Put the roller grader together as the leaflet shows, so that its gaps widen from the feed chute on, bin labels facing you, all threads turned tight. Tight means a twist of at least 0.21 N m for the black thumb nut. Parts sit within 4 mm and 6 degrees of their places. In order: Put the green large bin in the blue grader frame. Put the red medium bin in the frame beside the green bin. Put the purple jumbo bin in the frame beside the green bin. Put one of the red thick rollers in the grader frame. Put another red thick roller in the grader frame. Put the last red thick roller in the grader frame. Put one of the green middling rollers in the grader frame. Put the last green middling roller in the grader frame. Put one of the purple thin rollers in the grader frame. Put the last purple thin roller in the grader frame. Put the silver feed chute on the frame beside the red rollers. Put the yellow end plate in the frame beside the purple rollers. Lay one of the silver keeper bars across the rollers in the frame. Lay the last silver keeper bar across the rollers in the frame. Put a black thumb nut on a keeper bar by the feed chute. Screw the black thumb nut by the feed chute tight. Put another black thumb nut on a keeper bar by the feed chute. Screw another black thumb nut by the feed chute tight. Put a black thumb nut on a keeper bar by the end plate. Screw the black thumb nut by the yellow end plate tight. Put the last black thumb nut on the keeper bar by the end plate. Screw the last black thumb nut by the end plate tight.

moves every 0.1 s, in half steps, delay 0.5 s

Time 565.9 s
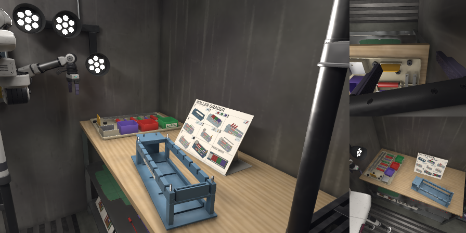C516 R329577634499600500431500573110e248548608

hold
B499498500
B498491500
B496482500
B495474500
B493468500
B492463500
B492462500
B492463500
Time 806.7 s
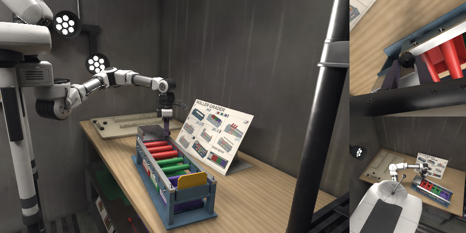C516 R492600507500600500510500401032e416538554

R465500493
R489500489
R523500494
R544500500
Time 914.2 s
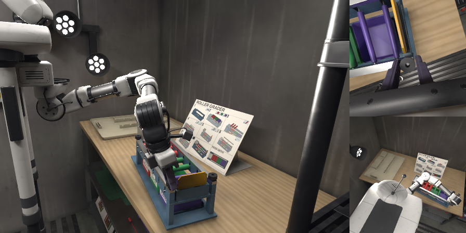C516 R499600399522597510537501407032e465536481

R508500497500500500500
R543500514
R540500522
R512500517
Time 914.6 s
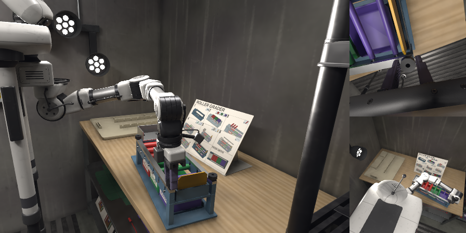C516 R499600398501600501537500407032e466541482

R472500499
R449498483e500500502
R456498478
R487498485
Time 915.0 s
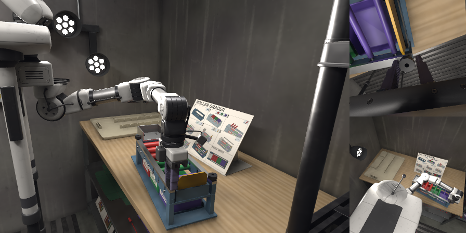C516 R502600399500600500537500407032e466542482

R528500503
R553502519
R542502522
R511500515
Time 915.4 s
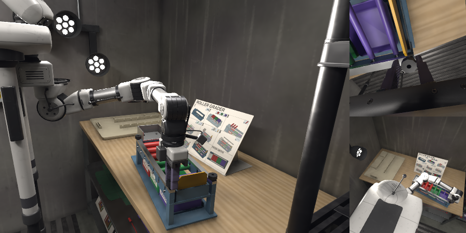C516 R496600398500600500537500407033e466542483

R470498499
R447498483
R456498478
R487498485
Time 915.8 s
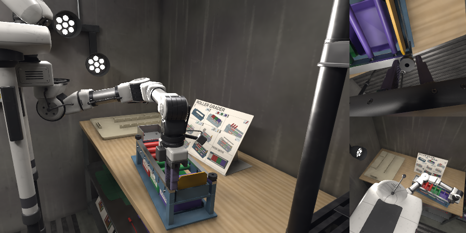C516 R502600399500600501537500407032e466543482

R528500503
R553502519
R542502522
R511500515
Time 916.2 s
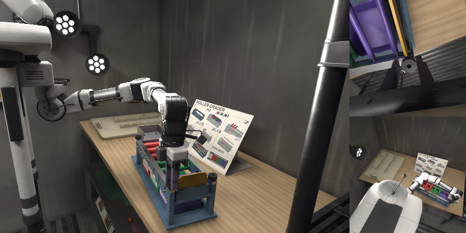C516 R496600398501600500537500407033e466542483

R470500499
R447498483
R456498478
R487498485
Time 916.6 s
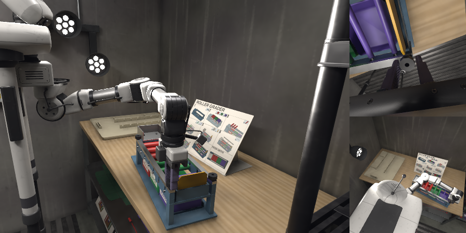C516 R502600399500600501537501407032e466542482

R528500503
R553502517
R542502522
R510502517
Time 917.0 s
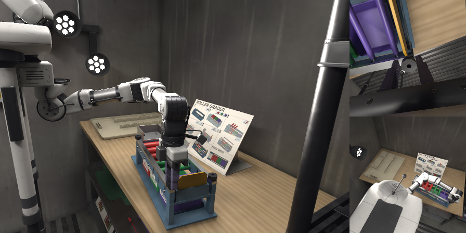C516 R496600398501600500537500407032e466541483

R470500499
R449498483
R456498478
R487498485
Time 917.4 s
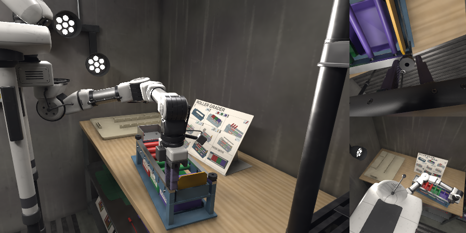C516 R502600399500600501537501407032e466542482

R526498502
R551500517
R542500522
R510500517
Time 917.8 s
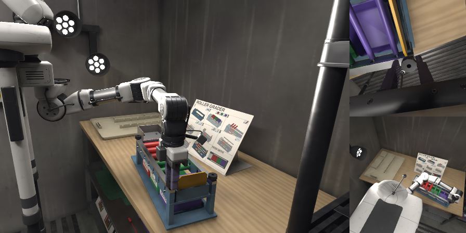C516 R496601398501600500537500407033e466541483

R472500499
R449500483
R456500478
R487498485
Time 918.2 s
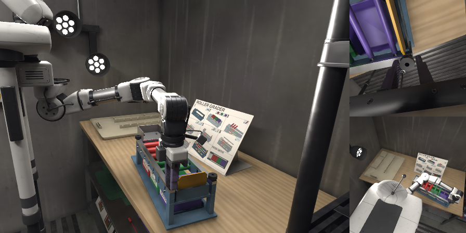C516 R502600399500600501537501407032e466542482

R526498500
R551502517
R542502522
R510500517
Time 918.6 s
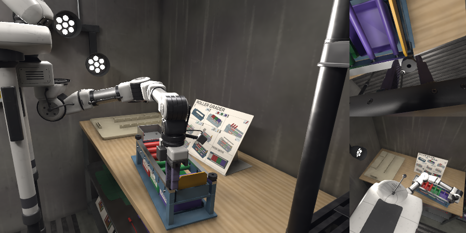C516 R496600398501600500537500407033e466541483

R470500499
R447498483e500500504
R456498478
R489498485
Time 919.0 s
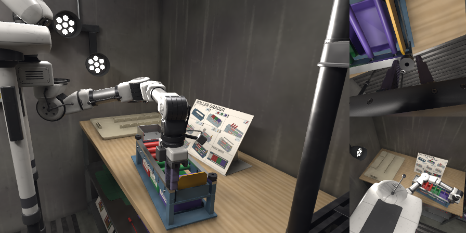C516 R502600399500600501537501407032e466542482

R528500503
R551502519
R542502522
R511502515
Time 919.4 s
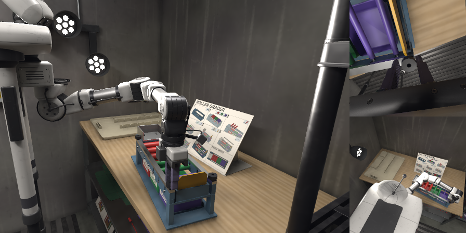C516 R496600398501600500537500407033e466542483

R470500499
R447498483
R456498478
R487496485
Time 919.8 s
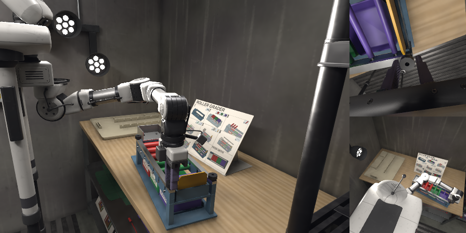C516 R502600399500600501537501407032e466542482

R528498503
R551502517
R542502522
R510502517
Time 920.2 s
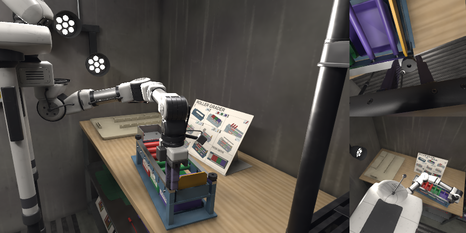C516 R496601398501600500537500407033e466542483

R470500499
R447498481
R456498478
R487498485
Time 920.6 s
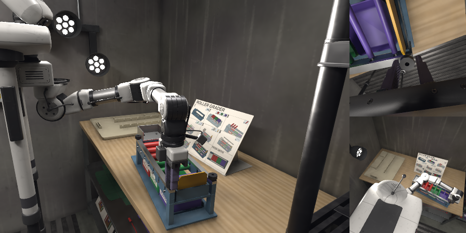C516 R502600399500600501537501407032e466542482

R528498503
R551502517
R547500516
R524502506
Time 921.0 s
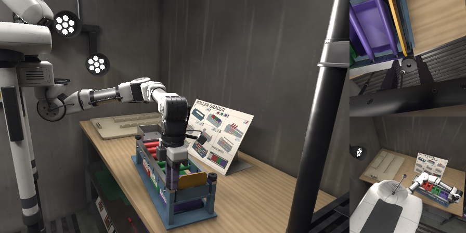C516 R496601398501600500537500407032e466541483

R506500501
hold
hold
hold
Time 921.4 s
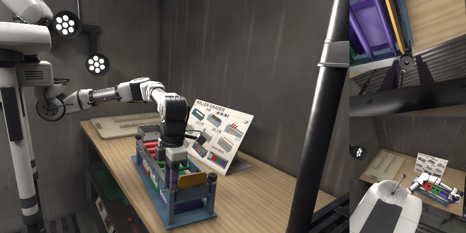C516 R502600399500600501537500407032e466542482

R497500508
R491500511
R468500499
R447500481
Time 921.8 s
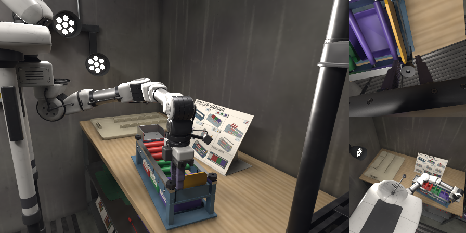C516 R503600399500600500537500407032e466542482

R448500473
R480498482
R526500500
R553502519
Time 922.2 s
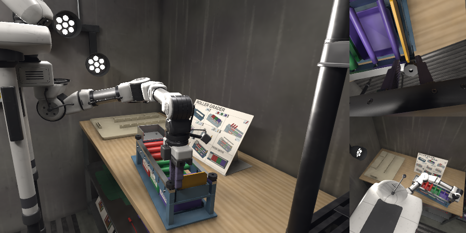C516 R502600400501600500538500408034e466542484

R546502524
R512502517
R470500499
R449498483
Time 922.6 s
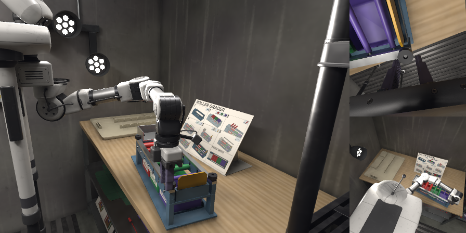C516 R497600397500600501537501407033e466541481

R455500484500494502500
R486500497500484502500
R510502503502478502500
R518504506502478502500
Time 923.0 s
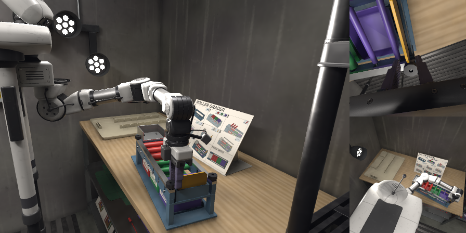C516 R502600400501600500538500408035e466542484

R514504505502484502500
hold
hold
R500500500500500500469
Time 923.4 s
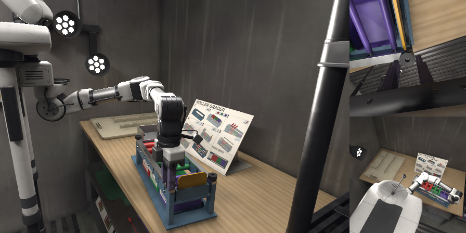C516 R497601398501600500546500411032e466541483

hold
hold
hold
hold
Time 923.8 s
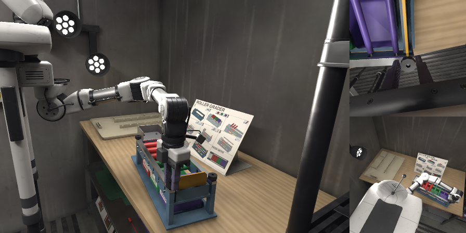C516 R499601399500600501552501415032e466541482

hold
R498500500500504500500
R498500500500516500500
R498500500500532500500
R500500500500542500500
R500500500500544500500
R500500502500542500500
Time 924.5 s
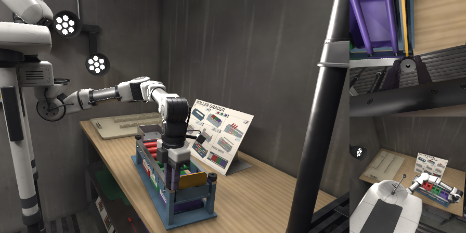C516 R499601399500600500552501415029e466541482

R500500502500540500500
R500500502500542500500
R500500502500542500500
R498500502500528500500
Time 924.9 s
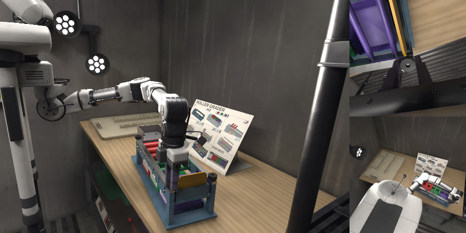C516 R499601398500600501532501405029e466542482

hold
hold
R498500502500502500510
R498500502500502500504
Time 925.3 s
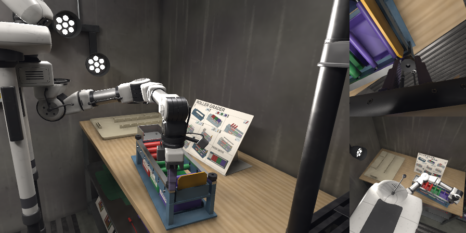C516 R499601398500600500505500400029e466543482

hold
hold
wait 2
R500494500
R500462500e498488498
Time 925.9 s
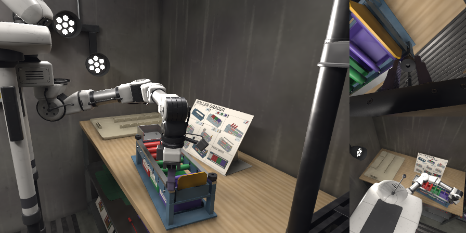C516 R499601398500600500496500400029e466543483

R500424500500500500540e495472493
R500404500500500500540
R500400500500500500540
R500394500500500500540
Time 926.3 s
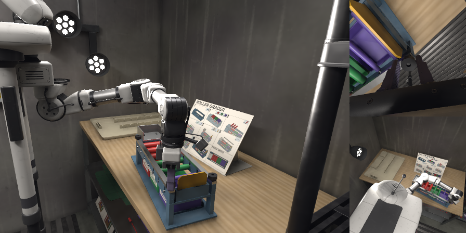C516 R499601399500600500496500400033e466543483

R500396500500500500528
R498432500
hold
hold
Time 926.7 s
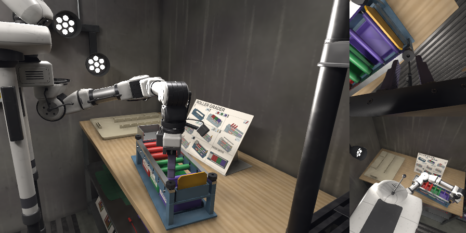C516 R499586398500600500496500400042e464536481

R502502500
hold
hold
hold
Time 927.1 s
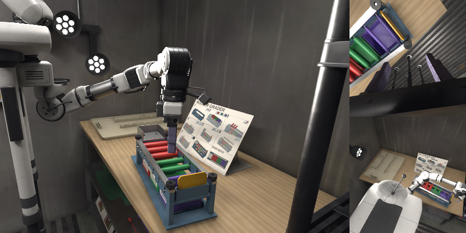C516 R499568398500600500496500400076e462529479

hold
hold
hold
hold
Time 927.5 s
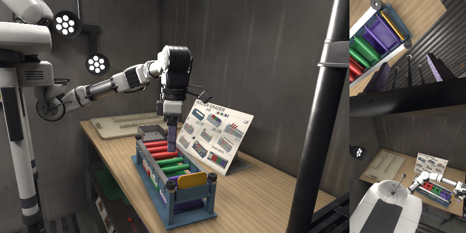C516 R499568398500600500496500400078e462529479

hold
hold
hold
hold
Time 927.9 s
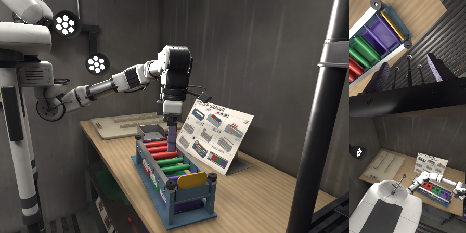C516 R499568398500600500496500400078e462529479

hold
hold
hold
hold
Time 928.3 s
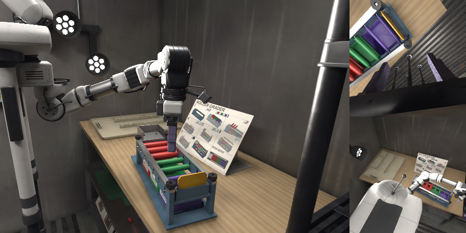C516 R499568398500600500496500400078e462529479

done
